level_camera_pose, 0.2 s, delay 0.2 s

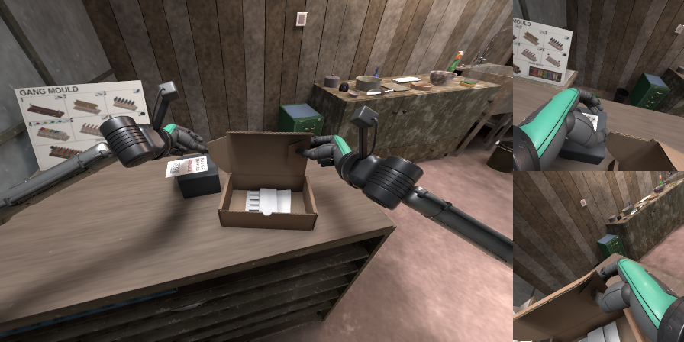R 109 260 400, -74 42 53, 57 -2 82, 2, tips 17 42 121, 24 57 125, 10 59 126, -10 42 56, -22 42 51. L -152 268 442, 56 68 48, 63 3 -78, 37, tips 14 -22 124, 24 -74 125, 6 -74 126, -10 -40 66, -21 -39 60. Base. Head 6 32. Camera 424, -1 63 78, 100 1 0
R527565350426542553557498582002t500500500i500500500m500500500r500500500l500500500 L462567361556568548563503422037t500500500i500500500m500500500r500500500l500500500 B500500500 E500500

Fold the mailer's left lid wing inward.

R527567350427543553558499582000t500518492i498489496m495485492l500499500 L468567353556568547562503422042t501504501
